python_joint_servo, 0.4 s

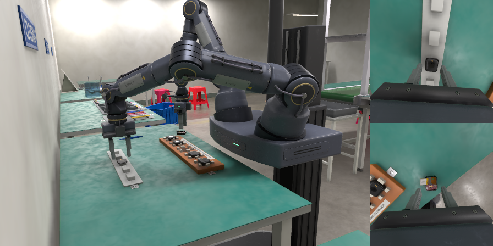R joints 39 13 -15 139 -37 14 19, 197 -387 46, 0 0 -100, -61 -79 0, 48. L joints -18 80 33 54 -54 71 -34, 548 -118 44, 0 0 -100, -100 0 0, 44. Torso joints 528. Base. Camera 693 865 388, -36 -90 -24, -92 38 -4
right.servo_j([0.682, 0.230, -0.259, 2.429, -0.639, 0.250, 0.335])
right.gripper.move(0.048)
left.servo_j([-0.306, 1.401, 0.571, 0.935, -0.946, 1.247, -0.598])
left.gripper.move(0.044)
torso.move(0.528)
base.move(0.000, 0.000, 0.000)

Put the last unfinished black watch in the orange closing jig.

right.servo_j([0.648, 0.309, -0.316, 2.424, -0.689, 0.172, 0.386])
left.servo_j([-0.303, 1.423, 0.560, 0.935, -0.952, 1.223, -0.594])
